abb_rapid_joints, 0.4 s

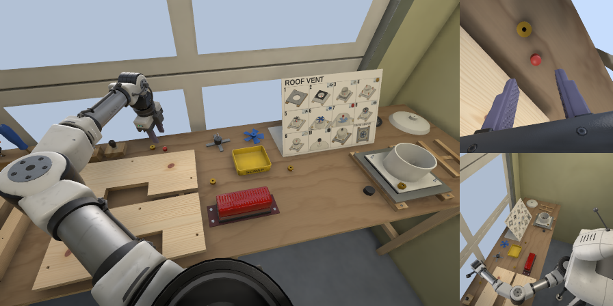R joints -57 96 94 72 -98 -81 93, 847 217 94, 11 -5 -99, 95 -28 12, 44. Torso joints 662. Base. Camera 249 -7 604, 68 -6 -73, -9 -100 0
MoveAbsJ [-57.2,95.6,94.3,71.6,-97.9,-80.7,92.6], vmax, fine, tool0;
g_MoveTo 44.4;
Set_torso [662.4];
Set_base [0.0,0.0,0.0];

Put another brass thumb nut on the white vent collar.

MoveAbsJ [-50.1,92.0,97.7,54.7,-96.2,-84.6,101.3], vmax, fine, tool0;
Set_torso [663.4];
Set_base [-0.2,-0.2,0.0];
